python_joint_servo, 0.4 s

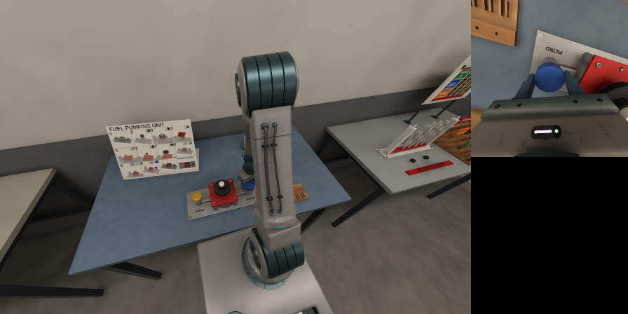R joints -1 24 -13 140 19 17 133, 376 -59 84, 0 0 -100, -31 95 0, 59. Torso joints 600. Base. Camera -2 127 759, 63 -19 -75, -29 -96 0
arm.servo_j([-0.021, 0.424, -0.229, 2.447, 0.332, 0.294, 2.319])
arm.gripper.move(0.059)
torso.move(0.600)
base.move(0.000, 0.000, 0.000)

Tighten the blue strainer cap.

arm.servo_j([-0.023, 0.424, -0.231, 2.447, 0.334, 0.294, 2.324])
arm.gripper.move(0.069)
